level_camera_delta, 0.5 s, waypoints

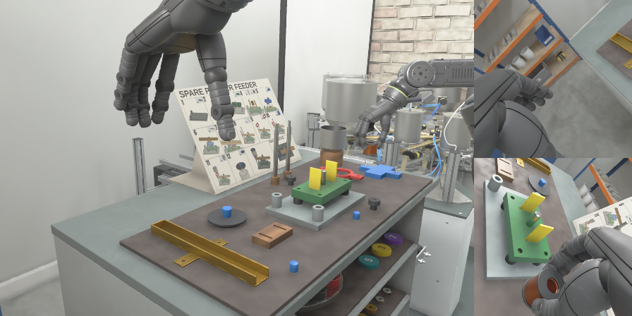R 339 258 974, -5 100 -1, -99 -5 -16, 24, tips 12 20 104, 20 57 105, 5 58 105, -8 35 48, -18 35 44. L -46 72 355, 0 100 0, 75 0 -66, 81, tips 13 10 103, 18 -89 104, 3 -90 105, -11 -90 102, -24 -88 86. Base. Camera 397, 0 29 96, 100 0 0

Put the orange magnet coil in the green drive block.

R383490432500537501485t502521493i499489497m500489496r500500500l500501499 L499500500500500500500 B500500500
